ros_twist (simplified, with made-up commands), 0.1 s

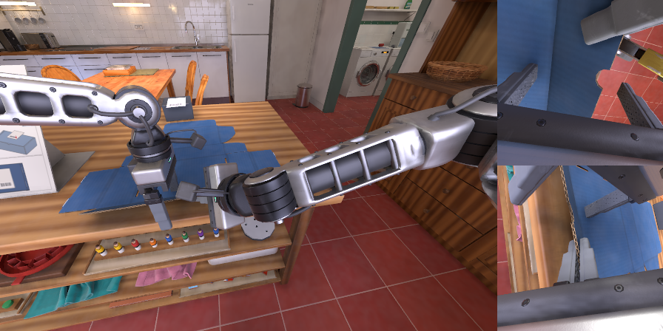R 399 109 35, 50 66 -56, 65 14 75, 3. L 386 174 24, -12 -2 -99, -97 -21 12, 110. Base. Head 0 38. Camera 126 0 332, 79 0 -61, 0 -100 0

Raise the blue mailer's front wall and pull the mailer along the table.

right_twist: {linear: {x: 0.000, y: 0.000, z: 0.000}, angular: {x: 0.00, y: 0.00, z: 0.00}}
right_gripper: {position: 0.000}
left_twist: {linear: {x: 0.007, y: 0.019, z: 0.204}, angular: {x: -0.35, y: -0.02, z: 0.15}}
left_gripper: {position: 0.110}
cmd_vel: {linear: {x: 0.000, y: 0.000}, angular: {z: 0.00}}
head: {pan: 0.00, tilt: 0.00}
